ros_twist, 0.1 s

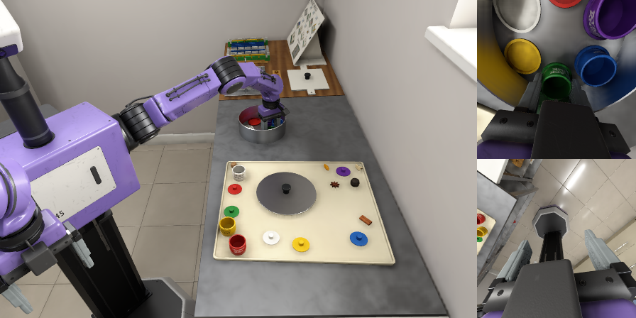R 401 -137 369, 0 0 -100, 0 -100 0, 94. L 129 785 38, 0 0 -100, 41 91 0, 48. Base. Camera 840 -132 857, -54 54 -64, 74 67 -6

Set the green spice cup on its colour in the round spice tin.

right_twist: {linear: {x: 0.000, y: 0.000, z: 0.000}, angular: {x: 0.00, y: 0.00, z: 0.00}}
right_gripper: {position: 0.094}
left_twist: {linear: {x: -0.003, y: 0.000, z: 0.005}, angular: {x: 0.00, y: 0.00, z: 0.00}}
left_gripper: {position: 0.058}
cmd_vel: {linear: {x: 0.000, y: 0.000}, angular: {z: 0.00}}
